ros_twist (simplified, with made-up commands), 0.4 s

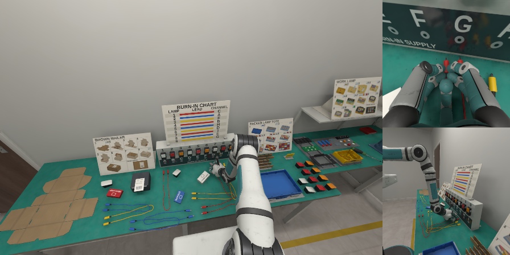R 683 -113 12, 77 14 -62, -38 -67 -64, 15, tips 0 -16 147, 15 -5 147, 7 6 142, 13 -17 93, -7 -4 142. Base. Camera 27 172 1010, 76 -12 -64, -16 -99 0

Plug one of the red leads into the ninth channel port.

twist: {linear: {x: -0.006, y: -0.001, z: 0.025}, angular: {x: 0.00, y: 0.00, z: 0.00}}
gripper: {position: 0.012}
thumb: {thumb_x: 0.000, thumb_y: 0.000, thumb_z: 0.000}
index: {index_x: 0.000, index_y: 0.000, index_z: 0.000}
middle: {middle_x: 0.000, middle_y: 0.000, middle_z: 0.000}
ring: {ring_x: 0.000, ring_y: 0.000, ring_z: 0.000}
little: {little_x: 0.000, little_y: 0.000, little_z: 0.000}
cmd_vel: {linear: {x: 0.000, y: 0.000}, angular: {z: 0.000}}
